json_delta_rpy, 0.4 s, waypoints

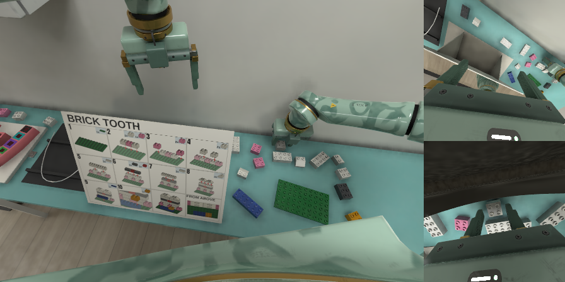R 444 -315 34, 11 -2 -99, -23 -97 0, 48. L 464 36 325, 0 0 -100, 0 -100 0, 110. Base. Head -9 57. Camera 115 -11 622, 53 -8 -84, -15 -99 0

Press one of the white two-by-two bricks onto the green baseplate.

{"right": {"position": {"x": 0.1, "y": -0.3, "z": -12.0}, "rotation": {"roll": 0.0, "pitch": -0.5, "yaw": 0.0}, "grip": 0.07}, "left": {"position": {"x": -0.1, "y": 0.1, "z": 0.2}}, "base": {"forward": 0.3, "left": -0.2, "turn_left": 0.0}}
